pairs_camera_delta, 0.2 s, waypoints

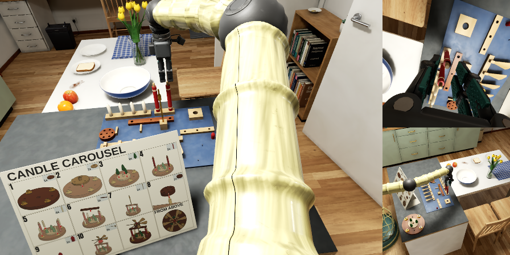R -100 -210 950, 3 73 68, 10 68 -73, 33. Base. Camera 698, -4 -73 -69

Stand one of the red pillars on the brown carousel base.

position x=+2 y=+17 z=+15 rotation rx=-0.1 ry=+0.0 rz=+0.0 | base forward=+0 left=+0 turn_left=+0.0
